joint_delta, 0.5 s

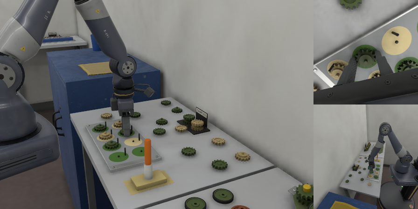R joints 8 44 110 0 26 20, 407 -50 824, -1 0 -100, -47 -88 0, 42. Torso joints 524. Base. Camera -113 -849 1275, 59 72 -36, 77 -64 -1

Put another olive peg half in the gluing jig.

R499503499499499501512 B500500500
